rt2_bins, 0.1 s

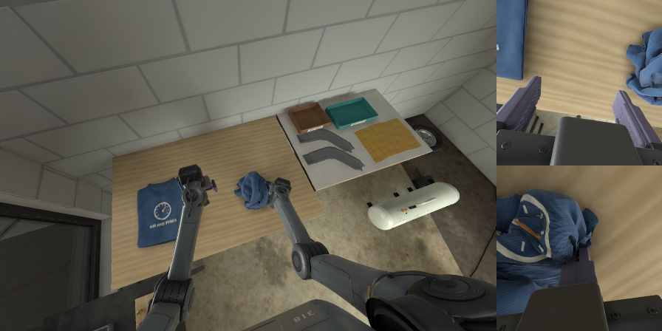R 416 -254 26, 0 0 -100, -57 -82 0, 3. L 496 103 247, 0 0 -100, 0 -100 0, 94. Base. Head -18 65. Camera 218 -19 1017, 41 -13 -90, -32 -95 0

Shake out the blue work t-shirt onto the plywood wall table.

0 128 128 128 128 128 128 255 128 128 128 128 128 128 0 128 128 128 128 128
